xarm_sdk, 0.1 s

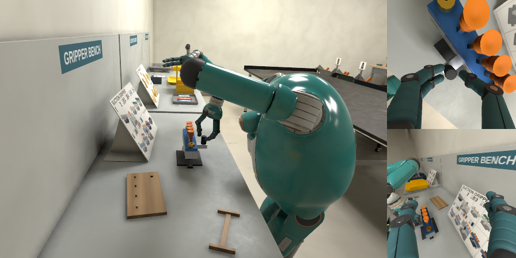R 523 -285 378, 24 96 -13, 97 -24 3, 126, tips 0 -75 146, 12 74 147, -12 74 147. L 341 -53 113, 25 8 -97, 89 -42 19, 27, tips 0 23 146, 12 -21 146, -12 -22 147. Base. Camera 222 1000 536, 15 -93 -35, -98 -18 5
right.set_servo_cartesian([523.2, -285.2, 378.2, 165.2, -82.4, 90.9])
right.set_gripper_position(850)
right.move_thumb(0.0, -74.9, 145.6)
right.move_index(11.5, 73.6, 146.7)
right.move_middle(-11.5, 73.6, 146.7)
left.set_servo_cartesian([341.4, -53.4, 113.4, 168.6, -9.8, 66.8])
left.set_gripper_position(185)
left.move_thumb(0.0, 23.2, 145.8)
left.move_index(11.5, -21.1, 146.5)
left.move_middle(-11.5, -21.8, 147.0)
base.move(0.0, 0.0, 0.0)

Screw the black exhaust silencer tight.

right.set_servo_cartesian([523.0, -285.2, 378.8, 165.0, -82.4, 91.1])
left.set_servo_cartesian([341.4, -53.4, 112.4, 165.5, -3.5, 93.7])
left.set_gripper_position(187)
left.move_thumb(0.0, 23.3, 145.8)
left.move_index(11.5, -21.4, 146.6)
left.move_middle(-11.5, -21.7, 147.0)
base.move(-0.1, -0.1, 0.0)
